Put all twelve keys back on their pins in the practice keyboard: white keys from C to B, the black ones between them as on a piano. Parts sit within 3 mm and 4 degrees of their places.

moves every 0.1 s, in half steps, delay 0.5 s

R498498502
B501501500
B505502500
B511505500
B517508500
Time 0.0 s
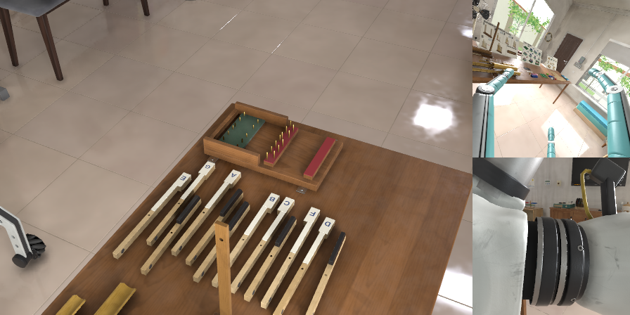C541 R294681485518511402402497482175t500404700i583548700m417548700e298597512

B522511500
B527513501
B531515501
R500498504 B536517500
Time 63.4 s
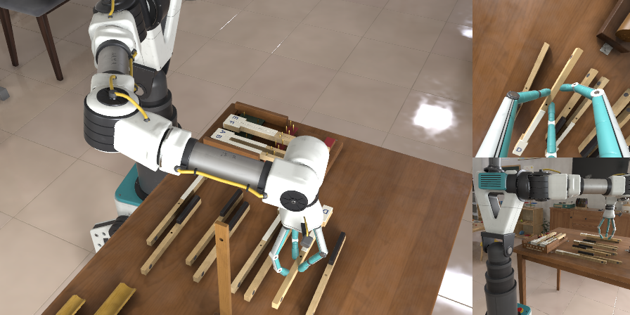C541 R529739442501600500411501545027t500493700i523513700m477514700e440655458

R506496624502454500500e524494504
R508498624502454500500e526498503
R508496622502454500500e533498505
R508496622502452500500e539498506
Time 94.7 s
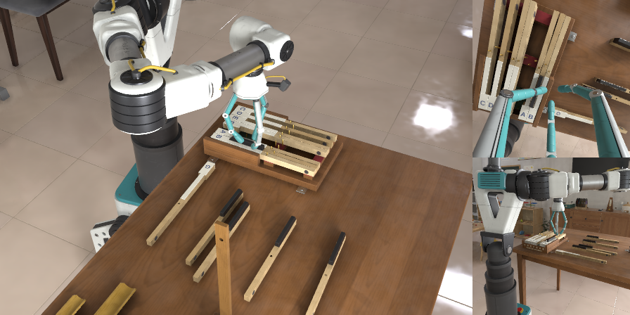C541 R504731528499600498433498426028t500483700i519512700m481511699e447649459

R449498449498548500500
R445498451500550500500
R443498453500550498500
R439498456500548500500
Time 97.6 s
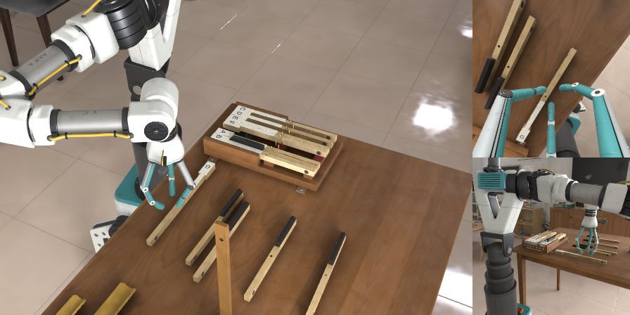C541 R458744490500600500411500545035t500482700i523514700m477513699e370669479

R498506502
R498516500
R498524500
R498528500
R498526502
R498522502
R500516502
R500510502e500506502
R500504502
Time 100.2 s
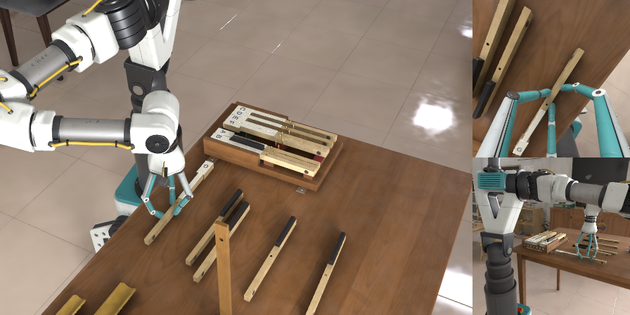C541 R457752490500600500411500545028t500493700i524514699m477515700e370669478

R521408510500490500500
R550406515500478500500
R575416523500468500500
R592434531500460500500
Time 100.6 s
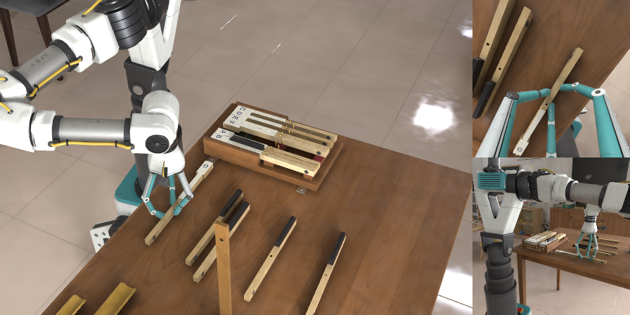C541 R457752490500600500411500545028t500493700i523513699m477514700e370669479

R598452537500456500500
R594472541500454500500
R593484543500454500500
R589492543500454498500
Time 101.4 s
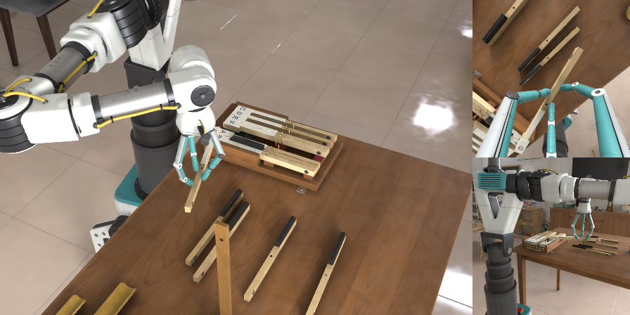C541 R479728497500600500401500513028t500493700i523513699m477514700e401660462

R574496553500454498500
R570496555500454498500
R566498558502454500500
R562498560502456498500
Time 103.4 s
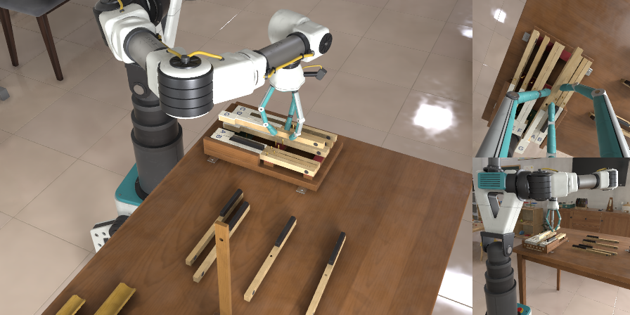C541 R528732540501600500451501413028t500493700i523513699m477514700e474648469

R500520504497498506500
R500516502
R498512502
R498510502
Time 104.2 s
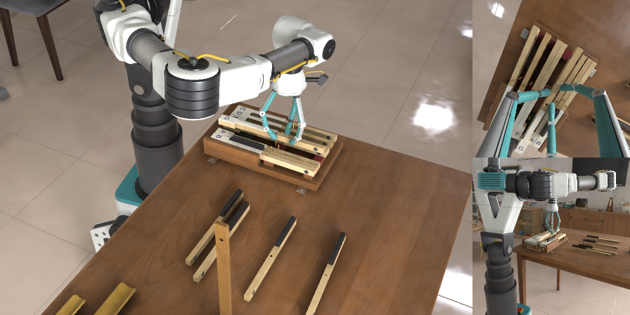C541 R528736540498600499452498412028t500493700i523513699m477514700e477650470

R500514502
R500514502500500502500
hold
hold
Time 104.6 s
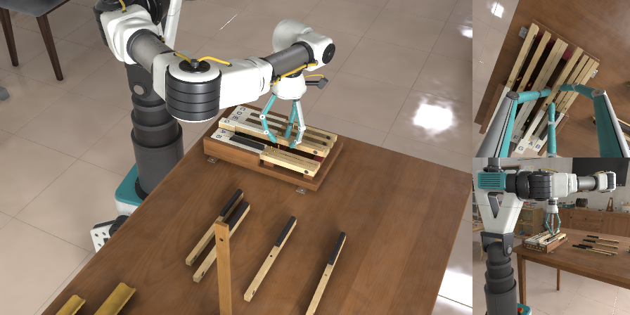C541 R528739540498600499452498412028t500493700i523513699m477514700e478651471

hold
hold
Rt500490499i499501500m500499499
Rt500493497m500499498
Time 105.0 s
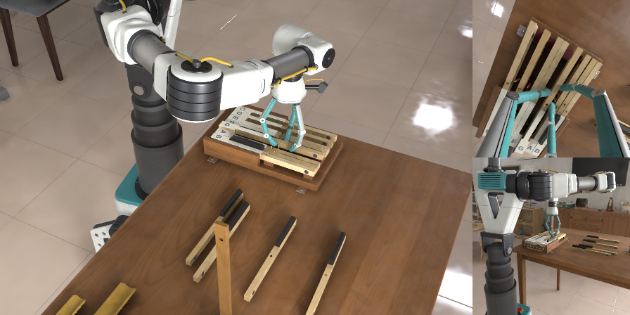C541 R528742540498600499452498412028t500493700i523513699m477514700e478651471

Rt500493497i499502500m500498498
Rt500493500i500501500
Rt500495502i500499500
Rt500498503m500497501
Rt500499504m500497502
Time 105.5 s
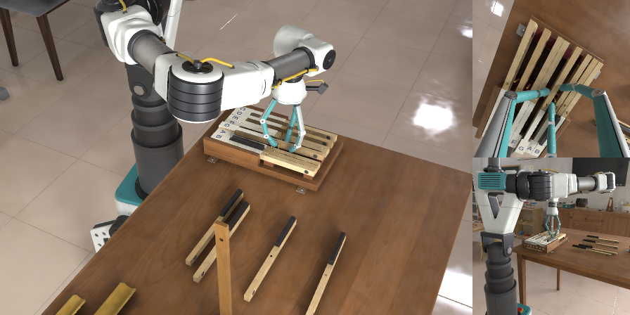C541 R528742540498600499452498412032t500486698i523513699m477514699e478651471

Rt500499504m501497502
Rt500496504
Rt500493502
Rt500490500m501497498
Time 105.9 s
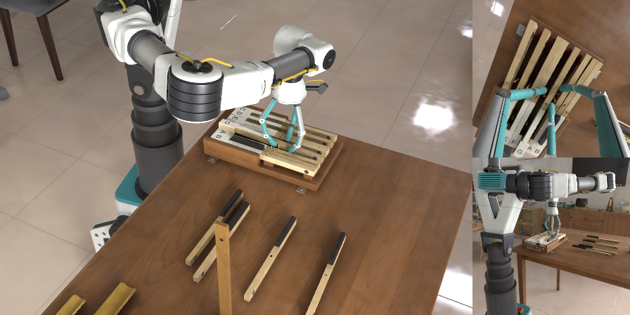C541 R528741540498600499452498412034t500483698i523513699m477513699e478651471

Rt500490498m501497497
Rt500491498m500498497
R501500506t500490499m500499497
Rt500490501m499500499
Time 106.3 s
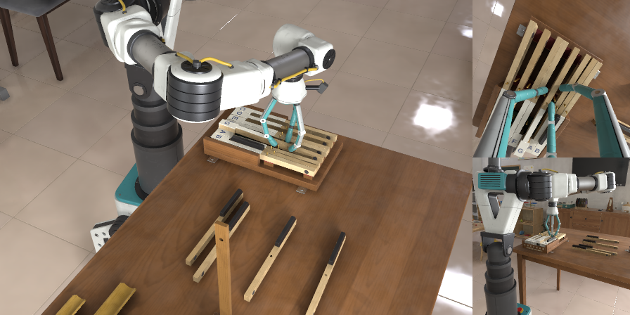C541 R528741540498600499452498412033t500484702i523513699m477513701e478651471

R498498502t500492504m499501501
R496494496t500503504m499501504
R496476496m502499504
R493458493500502502500m501499501
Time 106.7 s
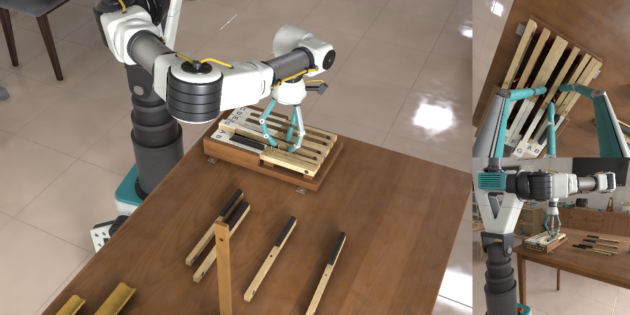C541 R528742540498600499452498412035t500480697i523513699m477512698e478651471

R486446481500514500500
R474450462498528500500
R467466449498540500500m500500499
R464482441498546500500
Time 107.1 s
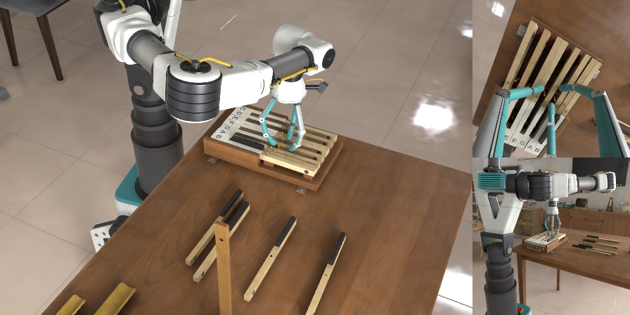C541 R528740539498600500452499412038t500478702i523513699m476514701e477651470

R464492439498548500500
R462496437498548500500e421506472
R462498437498548500500e419508474
R462498437500548498500e415508478
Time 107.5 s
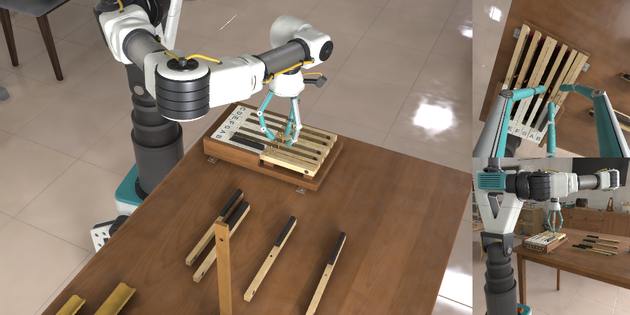C541 R525733535498600500444498418036t500479702i523513699m477513700e473648468

R462500437500548498500e414512480
R462498437500548500500e416512484
R462498439498548500500
R462498439498548500500
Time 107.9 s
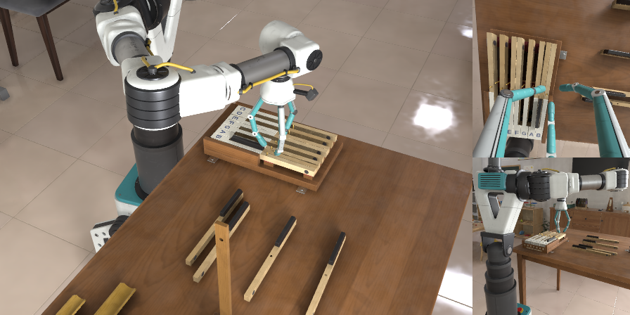C541 R518731523498600500420498440036t500479702i523513699m477513700e457649462

R462498439498548500500
R462498437498548500500
R462496437498548500500
R462498437500548498500
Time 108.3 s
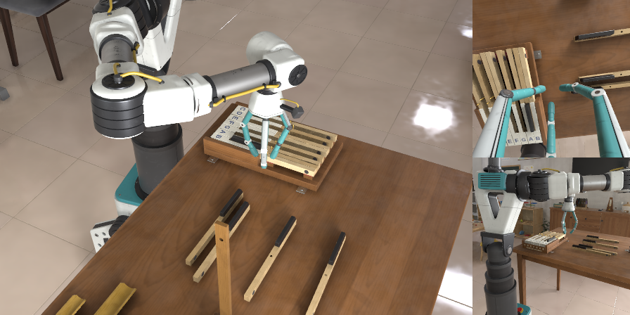C541 R513732513499600501408499462036t500479702i523513699m477513700e446650459

R462498437500548498500
R462498437500548500500
R462500439498548500500
R464506439498546500500
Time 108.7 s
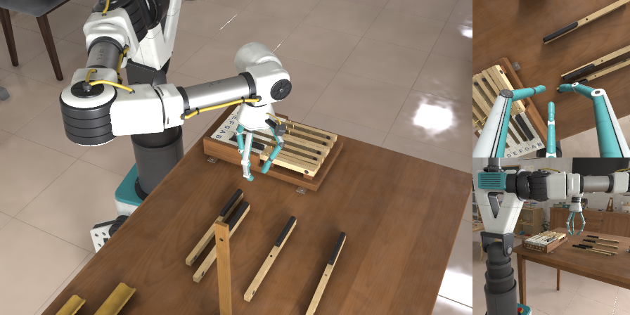C541 R506732500499600500400499494036t500479702i523513699m477513700e429653457

R466522445498542500500
R469536453500536500500
R479548470500526500500
R488548485
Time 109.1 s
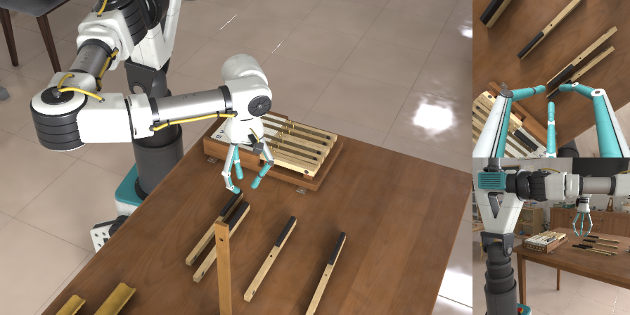C541 R499732489500600501403499522036t500479702i523513699m477513700e416656458

R496532496
R498516502
hold
hold
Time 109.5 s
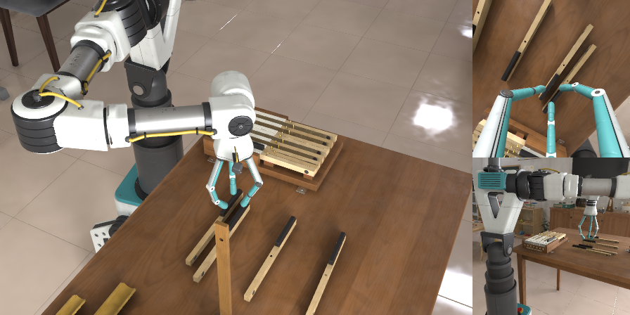C541 R494737480500600501410499544036t500479702i523513699m477513700e408659460

hold
R498504502
R498512500498500500500
R498522500
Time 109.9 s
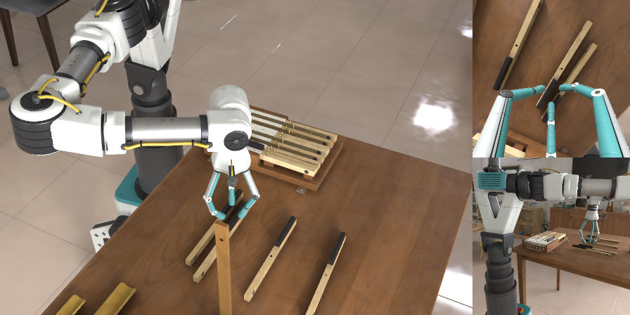C541 R494742479500600501411500546036t500479702i523513699m477513700e408659460

R500526500
R500524502
R500520502
R500516502
R500512502
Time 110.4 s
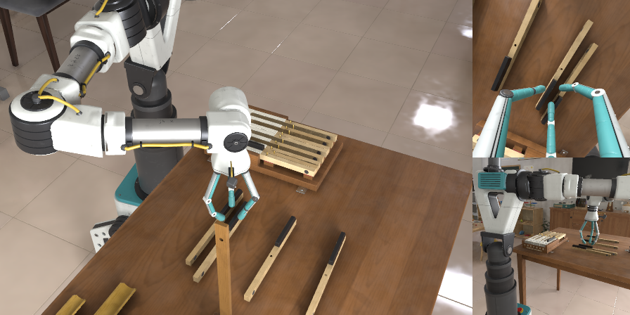C541 R494744479500600500411500546036t500479702i523513699m477513700e408659460

hold
hold
hold
Rt500513499i496498500m503498500
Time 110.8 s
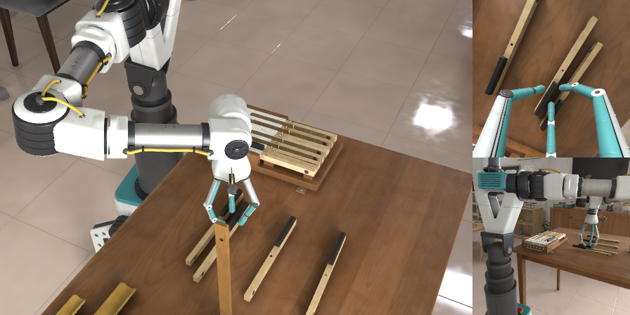C541 R494748479500600500411500546036t500479702i523513699m477513700e409660459

Rt500516498
Rt500513497
Rt500508497m502499500
Rt500511496i499498500m503497500
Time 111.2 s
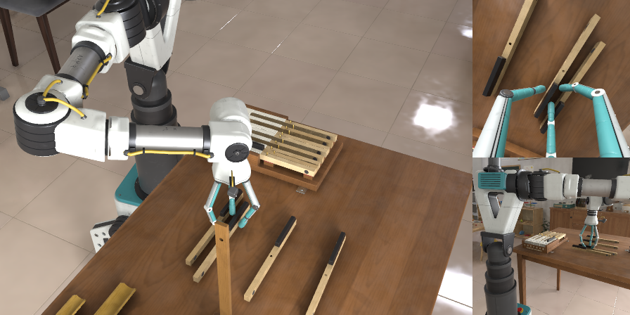C541 R494749479500600500411500546036t500479702i523513699m477513700e409660459

Rt500513495i499496500m504495499
Rt500514494i499494499m504493498
Rt500514493i498491498m504490497
Rt500514494i498488498m505487497
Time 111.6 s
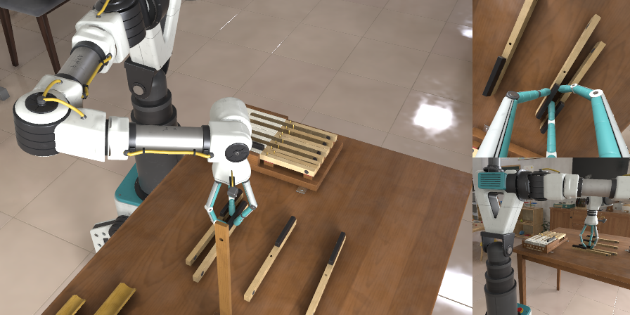C541 R494749479500600500411500546024t500493700i519513700m480513700e409660459

Rt500514494i497486497m505484496
hold
hold
R498474504
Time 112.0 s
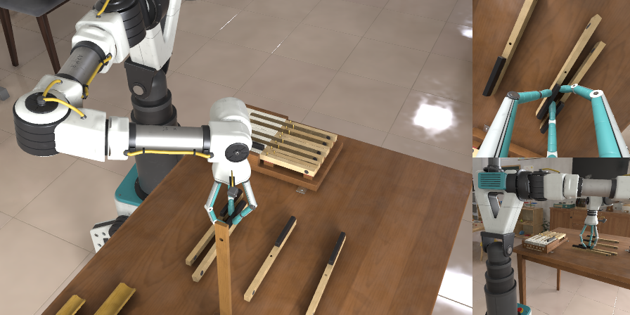C541 R494749479500600500411500546022t500496698i520514700m481514700e409660459

R499446506
R505416514498494500500
R513402525498484500500
R524412542496470502500
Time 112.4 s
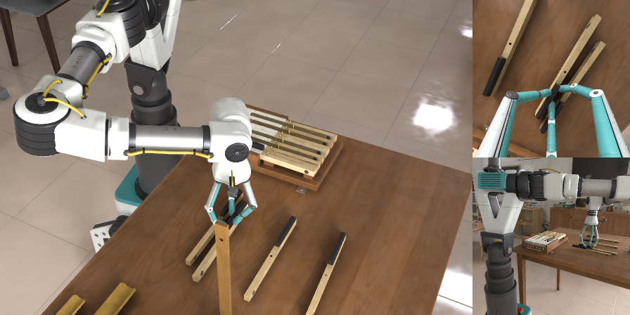C541 R494749479500600500411500546022t500494698i520512699m481512699e409660459

R532430555496460502500
R535456565496454502500e563476490
R535472569496452502500e563474490
R531486569494452503500
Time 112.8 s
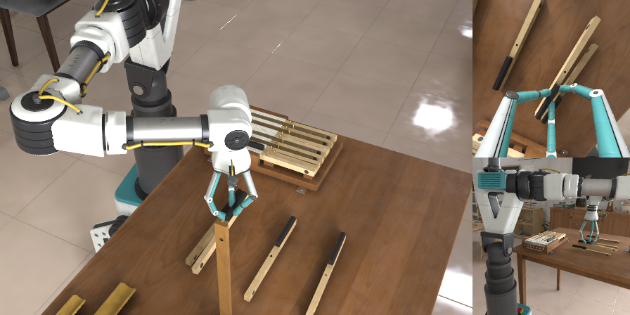C541 R495738480500600499410500543022t500494698i520512699m481512699e409659459

R529494571494452503500
R527496572494452505500
R525496574496452504500
R524496576496452504500
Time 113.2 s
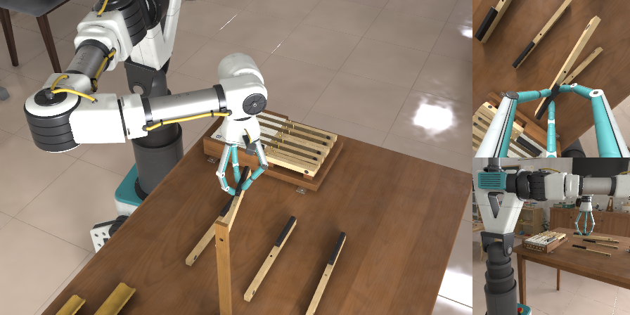C541 R500729490499600497402500519022t500494698i520512699m481512699e419655458

R522498576496452504500
R518498577496452504500e575480511
R516498579496452504500
R516498579496454504500
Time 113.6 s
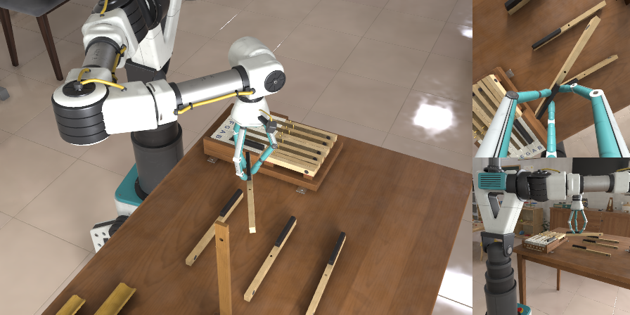C541 R505728500499600494400498493022t500494698i520512699m481512699e429652457

R512498581496454504500
R510498581497452506500
R508496584497452506500
R506498584497452506500e586486536
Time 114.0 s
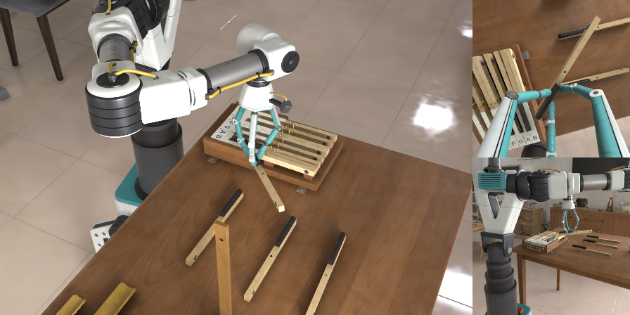C541 R508728513498600491406495465022t500494698i520512699m481512699e444649459

R506498584497454506500e587486542
R502502578497456506500e581490544
R501506570499462506500e568494541
R499518554498472504500e554506533
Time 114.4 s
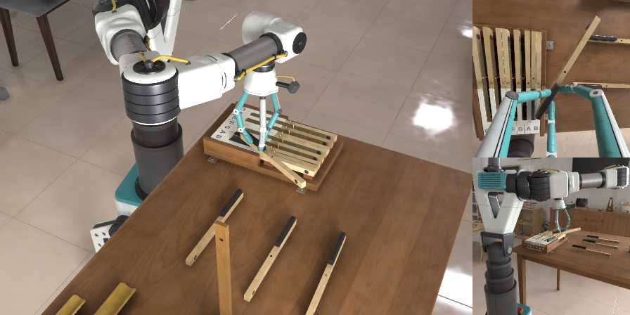C541 R511728526498599488420491440022t500494698i520512699m481512699e460646463

R498526536500482502500e534512523
R498522520500490502500
hold
hold
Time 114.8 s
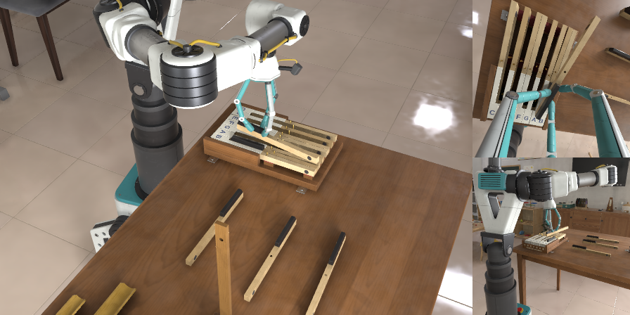C541 R512729541497599484442486420022t500494698i520512699m481512699e479643473

hold
hold
R498500498502494496500
R497504494503490494500
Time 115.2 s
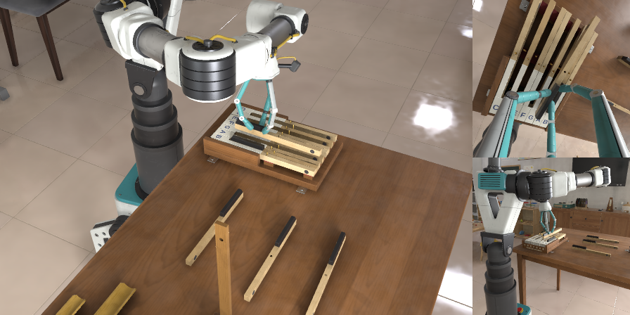C541 R512733546497599484450485415022t500494698i520512699m481512699e484644476

R497506494503490494500
R498508498
R498510502
R498510502
R498512502
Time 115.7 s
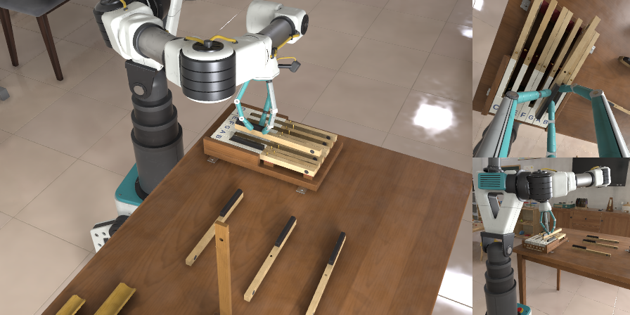C541 R512733546498599485451486414022t500494698i520512699m481512699e483644475

R500512502
R500514502
R500514502
R500514502500500502500
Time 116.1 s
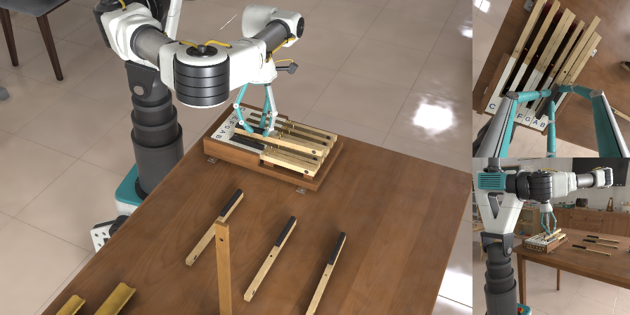C541 R511735545500599486454488412022t500494698i520512699m481512699e482646474

R500512502500500504500
R502510502502500504500
R500508502502500504500
R500506502
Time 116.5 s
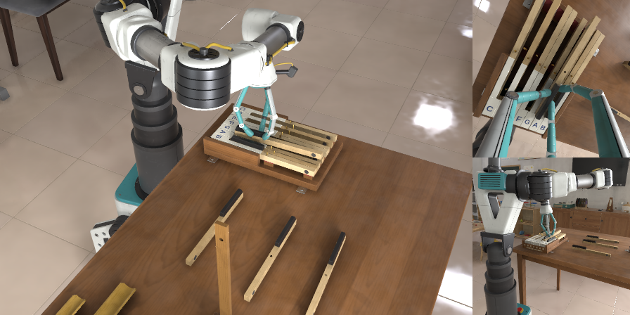C541 R512737545500599486454488412022t500494698i520512699m481512699e482647474

hold
hold
hold
Rt500489500i499499500m500499501
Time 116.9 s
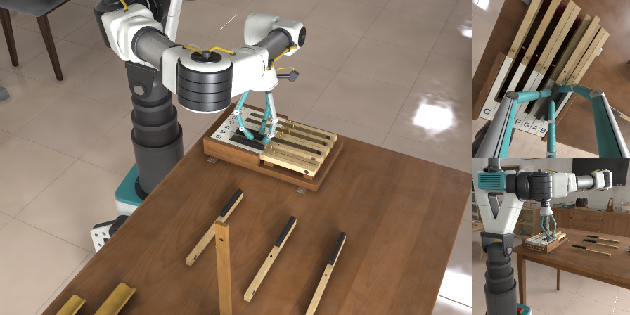C541 R512740545498599487454488412022t500494698i520512699m481512699e482649474

Rt500490499i499498500
Rt500491498i498498500
Rt500495500
Rt500500501m501499500
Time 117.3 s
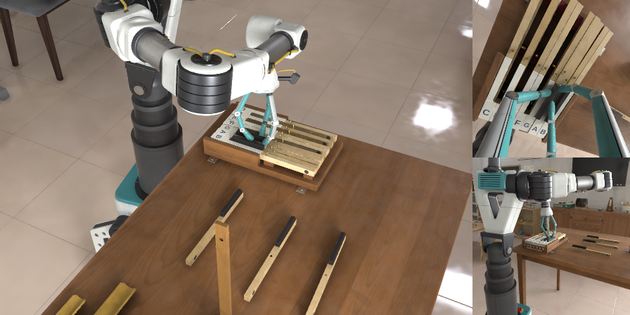C541 R512741545497599487454488412022t500494698i520512699m481512699e482649474

hold
hold
Rt500503500i500500499m500500499
R498498502t500504500i500499499
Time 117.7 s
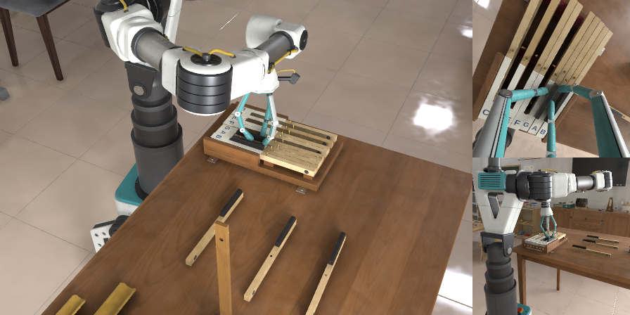C541 R512741545498599487454488412028t500483697i519511700m480511700e482649474

Rt500506500m501499498
Rt500506500i500497499m501498498
Rt500507500i499496500m501496499
Rt500507498i499495500m501495500
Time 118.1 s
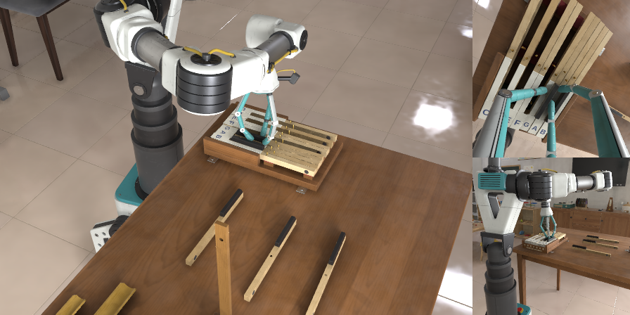C541 R512741545498599487454488412028t500483698i519512700m481511700e482649474

hold
R498498498
R498490498t500495500i500501500m500501501
R498472496t500491501i499502500m499503502
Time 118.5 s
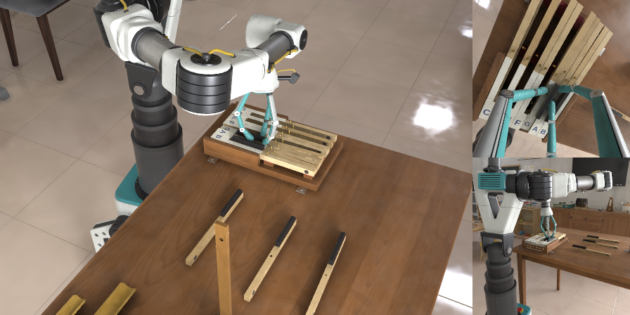C541 R512741545498599488454488412028t500484700i520512699m481512698e482649474

R497454494500504500500t500490501
R496448480500516498500t500498500m500501500
R494456464500528498500t500502500i500499500m501499499
R491472451502538496500
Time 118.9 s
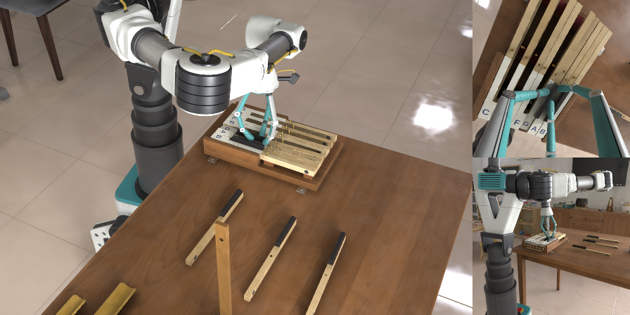C541 R512741545498599488454488412023t500489698i519510700m481510699e482649473

R490486445502542496500e424500461
R488494443501544494500e420504464
R488496441501544494500e421504470
R486498443502544496500e418512468
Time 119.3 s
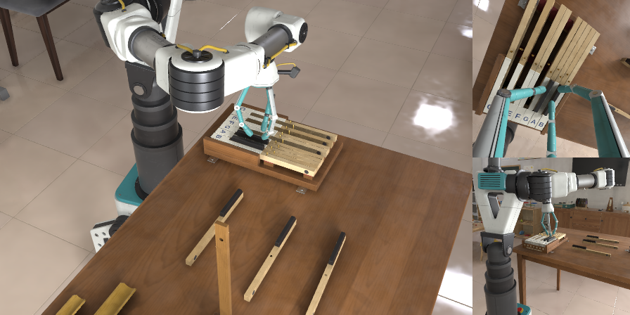C541 R511734542498599488450488414030t500481699i519512700m481512700e479647472

R486498443502544496500e421514472
R484498443502546496500e421518476
R483498445502546496500e422518480
R479496446502546496500e418516482
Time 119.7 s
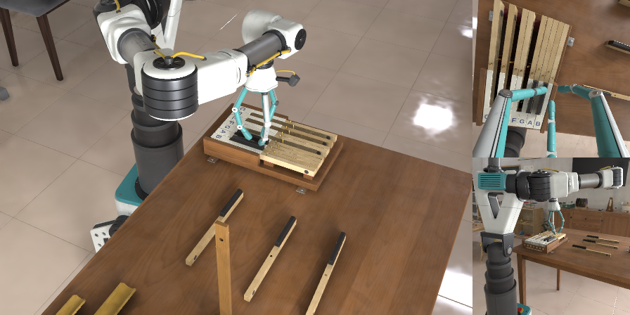C541 R510731531498599490427492432028t500483699i519511700m481511700e464646465

R479498448502544496500e420512486
R477498448502544496500
R477498448502544498500
R475498450502546498500
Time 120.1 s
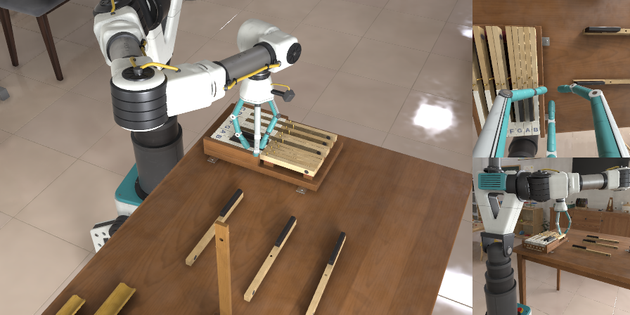C541 R507731521498600492411495454028t500483699i519511700m481511700e451649460

R473498450504546498500
R471498453504546498500
R469498451502544498500
R469498453502544498500
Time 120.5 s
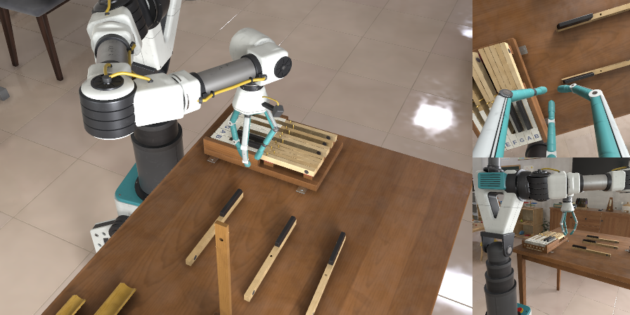C541 R504731511499600495402497479028t500483699i519511700m481511700e438651458

R467498453502544498500
R465502455502544498500
R464508457502544500500
R466524463502540500500
